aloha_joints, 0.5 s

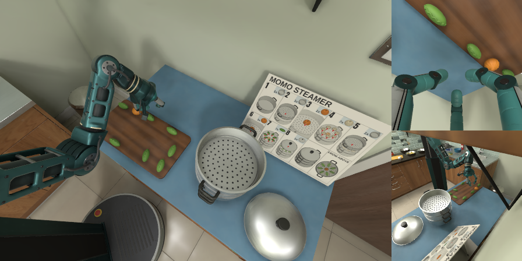R joints -43 29 97 -37 -105 -100, 482 305 164, 18 27 -95, -69 72 7, 31, tips 0 -24 152, 21 12 152, -21 12 152. Torso joints 706. Base. Camera 437 -174 739, 23 44 -87, 90 -44 1
[-0.757, 0.508, 1.700, -0.653, -1.834, -1.747, 0.21, 0.000, -0.024, 0.152, 0.021, 0.012, 0.152, -0.021, 0.012, 0.152, 0.706, 0.000, 0.000, 0.000]

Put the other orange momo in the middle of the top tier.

[-0.862, 0.685, 1.116, -0.436, -1.850, -1.340, 0.21, 0.000, -0.024, 0.152, 0.020, 0.011, 0.152, -0.021, 0.012, 0.152, 0.706, 0.000, 0.000, 0.001]
